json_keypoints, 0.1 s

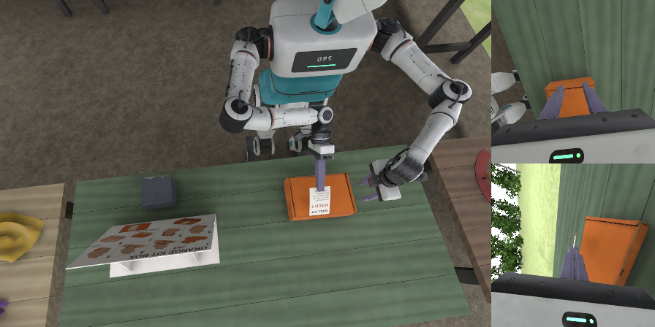R 532 -31 182, 82 -1 -58, -58 0 -82, 0. L 554 144 148, 0 0 -100, 100 0 0, 48. Base. Camera 739 -333 1053, -35 5 -94, 10 99 1
{"right": {"points": [433.8, -29.7, 251.5, 537.5, -30.7, 190.4, 525.9, -30.7, 173.9]}, "left": {"points": [554.5, 143.3, 267.9, 587.9, 143.5, 147.8, 520.4, 143.8, 148.0]}, "base": [0.0, 0.0, 0.000]}

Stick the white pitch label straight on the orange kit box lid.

{"right": {"points": [417.0, 0.6, 249.3, 520.9, 0.5, 188.4, 509.2, 0.5, 171.8]}, "left": {"points": [554.2, 143.4, 268.0, 587.6, 143.5, 147.9, 520.0, 143.8, 148.2]}, "base": [0.1, 0.0, 0.000]}
